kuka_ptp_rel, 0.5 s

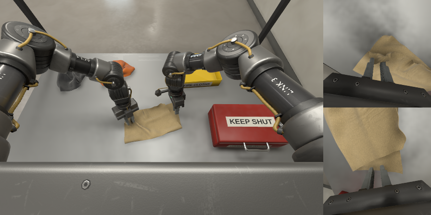R joints 79 -3 -125 63 -63 17 54, 484 -76 28, -25 -7 -97, 93 26 -26, 18. L joints 82 17 -130 93 -48 5 -159, 419 162 29, -25 -7 -97, 57 -82 -8, 18. Torso joints 847. Base. Head 0 61. Camera 116 0 725, 48 0 -87, 0 -100 0

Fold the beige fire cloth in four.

R: PTP_REL {A1 2.05, A2 0.83, A3 1.41, A4 1.71, A5 -0.38, A6 -1.12, A7 0.99}
R: GRIP(28.2)
L: PTP_REL {A1 2.52, A2 0.85, A3 0.43, A4 1.57, A5 -1.17, A6 -0.38, A7 1.01}
L: GRIP(28.1)
